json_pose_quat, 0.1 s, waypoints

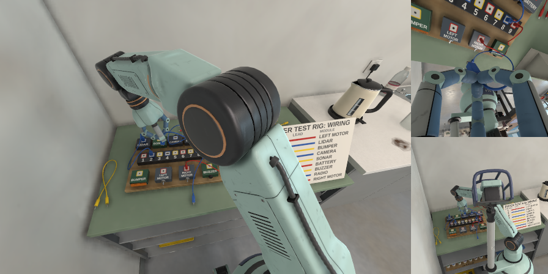R 462 275 1134, -7 -27 -96, -16 -95 28, 3, tips 0 -13 136, 9 0 133, -8 0 133. Base. Camera 49 195 1554, 67 -12 -73, -18 -98 0
{"arm": {"position": [0.462, 0.275, 1.134], "rotation": [0.138, 0.987, -0.082, -0.023], "gripper": 0.003, "thumb": [0.000, -0.013, 0.136], "index": [0.009, 0.000, 0.133], "middle": [-0.008, 0.000, 0.133]}, "base": [0.000, 0.000, 0.000]}

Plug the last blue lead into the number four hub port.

{"arm": {"position": [0.535, 0.282, 1.054], "rotation": [0.213, 0.975, -0.055, 0.010], "gripper": 0.000, "thumb": [0.000, -0.012, 0.136], "index": [0.001, -0.002, 0.129], "middle": [-0.001, -0.001, 0.129]}, "base": [0.000, 0.001, 0.000]}
